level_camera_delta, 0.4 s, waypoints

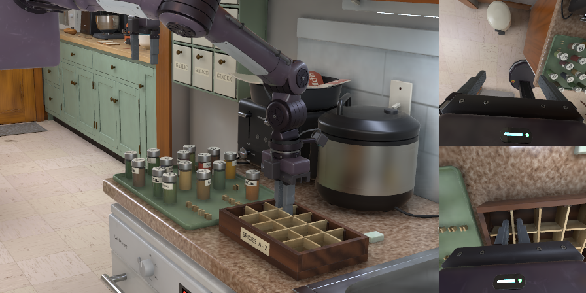R 144 479 1308, 2 100 1, 52 0 -86, 16. L -217 235 1910, 0 100 0, 55 0 -83, 110. Base. Camera 527, 0 25 97, 100 -1 0

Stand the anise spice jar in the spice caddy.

R500488499500500500501 L500500501500500500500 B500500500
